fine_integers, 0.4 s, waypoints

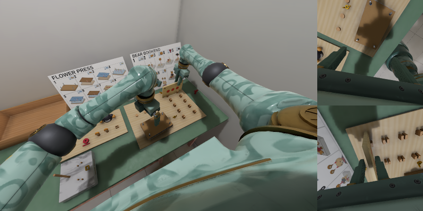R 581 -435 936, 0 16 -99, -100 0 0, 25. L 369 -115 1024, 0 0 -100, -97 -26 0, 110. Base. Camera 109 -35 1440, 54 -28 -79, -46 -89 0
58072,-43499,93602,-21354,21437,1655,2472,36910,-11498,102409,-24894,19098,-25,11000,0,0,0

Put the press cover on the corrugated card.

58069,-43503,93648,-21390,21408,1677,847,36898,-11504,102410,-24895,19098,-24,11000,12,-1,0
